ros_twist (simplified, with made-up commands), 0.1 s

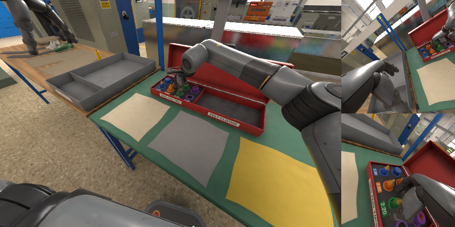R 651 105 68, 0 1 -100, 91 41 0, 46, tips 17 16 123, 26 78 125, 6 79 125, -13 40 67. L 413 445 322, 0 0 -100, -100 0 0, 96, tips 17 13 122, 29 -106 123, 6 -107 125, -18 -107 121. Base. Head 14 46. Camera 129 20 417, 68 17 -72, 25 -97 0

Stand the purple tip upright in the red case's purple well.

right_twist: {linear: {x: -0.013, y: -0.065, z: 0.142}, angular: {x: -0.04, y: -0.01, z: -0.08}}
right_gripper: {position: 0.048}
right_thumb: {thumb_x: 0.000, thumb_y: 0.000, thumb_z: 0.000}
right_index: {index_x: 0.000, index_y: 0.000, index_z: 0.000}
right_middle: {middle_x: 0.000, middle_y: 0.000, middle_z: 0.000}
right_ring: {ring_x: 0.000, ring_y: 0.000, ring_z: 0.000}
left_twist: {linear: {x: 0.000, y: 0.000, z: 0.000}, angular: {x: 0.00, y: 0.00, z: 0.00}}
left_gripper: {position: 0.096}
left_thumb: {thumb_x: 0.000, thumb_y: 0.000, thumb_z: 0.000}
left_index: {index_x: 0.000, index_y: 0.000, index_z: 0.000}
left_middle: {middle_x: 0.000, middle_y: 0.000, middle_z: 0.000}
left_ring: {ring_x: 0.000, ring_y: 0.000, ring_z: 0.000}
cmd_vel: {linear: {x: 0.000, y: 0.000}, angular: {z: 0.00}}
head: {pan: 0.00, tilt: 0.00}
